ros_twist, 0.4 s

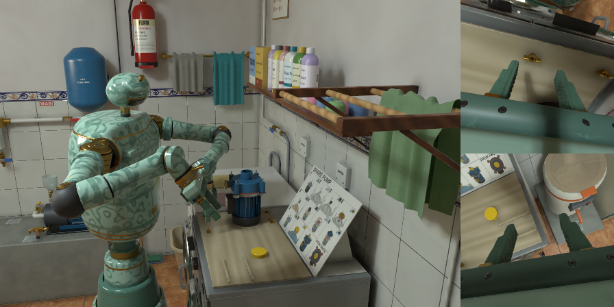R 490 -319 294, 61 13 -78, 20 -98 -1, 64. L 348 65 86, 2 3 -100, -39 92 2, 55. Base. Camera 767 -1378 797, -21 94 -28, 98 21 0

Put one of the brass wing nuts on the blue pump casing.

right_twist: {linear: {x: -0.036, y: -0.091, z: 0.001}, angular: {x: 0.00, y: 0.02, z: -0.05}}
right_gripper: {position: 0.064}
left_twist: {linear: {x: 0.014, y: -0.011, z: -0.014}, angular: {x: -0.03, y: 0.04, z: 0.07}}
left_gripper: {position: 0.055}
cmd_vel: {linear: {x: 0.000, y: 0.000}, angular: {z: 0.000}}
